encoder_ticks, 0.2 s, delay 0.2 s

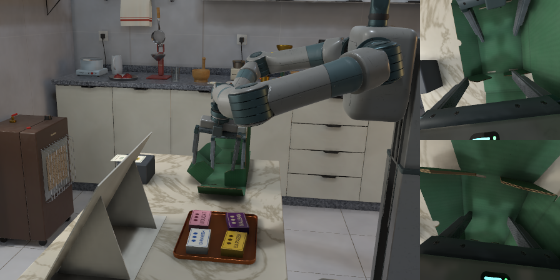R joints 79 27 -107 103 -101 54 -15, 537 -23 18, -2 31 -95, -100 -5 0, 104. L joints 75 36 -90 112 -110 76 -11, 569 115 88, 13 -14 -98, -99 -5 -12, 127. Torso joints 773. Base. Camera 341 1572 595, 16 -95 -28, -99 -17 2
2943,2359,829,3225,899,2658,1878,104,2902,2463,1020,3317,798,2918,1921,127,773,0,0,2048

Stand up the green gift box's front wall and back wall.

2932,2355,824,3213,894,2651,1868,104,2869,2477,992,3446,615,2939,2052,51,772,0,0,2048
